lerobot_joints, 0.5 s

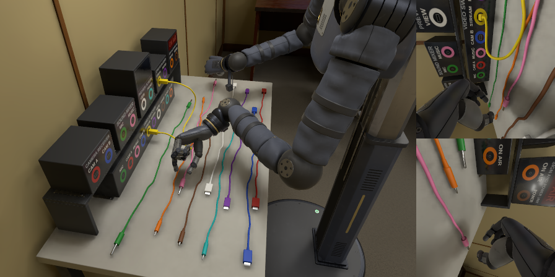R joints 2 41 -33 100 -29 -73 31, 472 -423 62, 4 -78 -62, 100 1 5, 12, tips 15 27 124, 15 66 125, 6 43 74, -10 41 66, -21 39 60. L joints 14 20 -56 97 -40 -97 33, 458 215 64, 5 79 -62, -100 2 -5, 12, tips 15 -28 124, 15 -66 125, 6 -43 74, -10 -41 66, -22 -39 60. Torso joints 799. Base. Camera 265 830 673, 15 -77 -61, -98 -19 0
{"right_j1.pos": 2.3, "right_j2.pos": 40.7, "right_j3.pos": -33.1, "right_j4.pos": 100.1, "right_j5.pos": -28.7, "right_j6.pos": -73.2, "right_j7.pos": 31.1, "right_grip.pos": 13, "right_thumb_x.pos": 15.1, "right_thumb_y.pos": 27.3, "right_thumb_z.pos": 124.4, "right_index_x.pos": 15.3, "right_index_y.pos": 66.3, "right_index_z.pos": 125.4, "right_middle_x.pos": 6.4, "right_middle_y.pos": 43.1, "right_middle_z.pos": 74.1, "right_ring_x.pos": -10.1, "right_ring_y.pos": 40.7, "right_ring_z.pos": 66.2, "right_little_x.pos": -21.2, "right_little_y.pos": 38.9, "right_little_z.pos": 59.6, "left_j1.pos": 13.8, "left_j2.pos": 19.6, "left_j3.pos": -55.5, "left_j4.pos": 97.1, "left_j5.pos": -39.8, "left_j6.pos": -96.8, "left_j7.pos": 32.6, "left_grip.pos": 13, "left_thumb_x.pos": 15.5, "left_thumb_y.pos": -27.6, "left_thumb_z.pos": 124.1, "left_index_x.pos": 15.4, "left_index_y.pos": -66.2, "left_index_z.pos": 125.3, "left_middle_x.pos": 6.3, "left_middle_y.pos": -43.4, "left_middle_z.pos": 74.1, "left_ring_x.pos": -9.8, "left_ring_y.pos": -40.7, "left_ring_z.pos": 65.6, "left_little_x.pos": -21.6, "left_little_y.pos": -39.5, "left_little_z.pos": 59.5, "t1.pos": 799.5, "forward.pos": 0.0, "left.pos": 0.0, "turn_left.pos": 0.0}

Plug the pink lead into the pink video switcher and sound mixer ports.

{"right_j1.pos": 3.1, "right_j2.pos": 39.8, "right_j3.pos": -33.2, "right_j4.pos": 98.4, "right_j5.pos": -28.9, "right_j6.pos": -72.8, "right_j7.pos": 31.2, "right_grip.pos": 13, "right_thumb_x.pos": 14.9, "right_thumb_y.pos": 27.6, "right_thumb_z.pos": 124.6, "right_index_x.pos": 15.2, "right_index_y.pos": 66.0, "right_index_z.pos": 125.3, "right_middle_x.pos": 6.1, "right_middle_y.pos": 43.3, "right_middle_z.pos": 73.7, "right_ring_x.pos": -10.1, "right_ring_y.pos": 40.7, "right_ring_z.pos": 66.4, "right_little_x.pos": -20.9, "right_little_y.pos": 38.9, "right_little_z.pos": 59.6, "left_j1.pos": 14.4, "left_j2.pos": 19.0, "left_j3.pos": -55.1, "left_j4.pos": 95.2, "left_j5.pos": -39.4, "left_j6.pos": -96.2, "left_j7.pos": 32.9, "left_grip.pos": 12, "left_thumb_x.pos": 15.4, "left_thumb_y.pos": -27.7, "left_thumb_z.pos": 124.1, "left_index_x.pos": 15.3, "left_index_y.pos": -66.0, "left_index_z.pos": 125.3, "left_middle_x.pos": 6.2, "left_middle_y.pos": -43.5, "left_middle_z.pos": 74.3, "left_ring_x.pos": -9.8, "left_ring_y.pos": -40.7, "left_ring_z.pos": 65.7, "left_little_x.pos": -21.4, "left_little_y.pos": -39.5, "left_little_z.pos": 59.7, "t1.pos": 799.5, "forward.pos": 0.1, "left.pos": 0.0, "turn_left.pos": 0.0}
